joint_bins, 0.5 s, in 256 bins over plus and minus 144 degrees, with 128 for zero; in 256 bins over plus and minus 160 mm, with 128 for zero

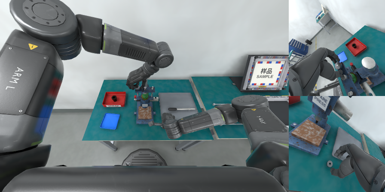R joints 65 37 -118 124 12 -85 118, 327 -135 802, 0 0 -100, 99 -17 0, 44, tips 15 17 124, 24 76 126, 6 76 125, -10 40 66, -21 39 59. L joints 114 -1 -117 86 106 -103 163, 429 36 1057, 0 0 -100, -6 -100 0, 30, tips 15 -24 124, 23 -69 126, 6 -69 125, -10 -40 66, -21 -40 59. Torso joints 359. Base. Head 0 52. Camera 70 -2 1443, 61 0 -79, 0 -100 0

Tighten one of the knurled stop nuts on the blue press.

128 128 128 128 128 128 128 118 128 128 128 128 128 128 128 128 128 128 128 128 128 128 128 128 128 128 128 128 128 128 18 128 123 128 128 135 128 128 133 128 128 128 128 128 128 128 128 128 128 128 128 128
